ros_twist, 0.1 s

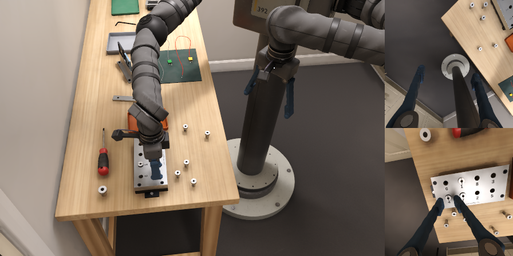R 673 -117 66, 0 0 -100, -80 -59 0, 27. L 403 104 232, 0 0 -100, -22 -98 0, 124. Camera 1118 259 916, -57 -32 -75, -50 87 0

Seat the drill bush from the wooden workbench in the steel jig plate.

right_twist: {linear: {x: -0.104, y: 0.107, z: -0.003}, angular: {x: 0.00, y: 0.00, z: 0.00}}
right_gripper: {position: 0.027}
left_twist: {linear: {x: 0.000, y: 0.000, z: 0.000}, angular: {x: 0.00, y: 0.00, z: 0.00}}
left_gripper: {position: 0.124}
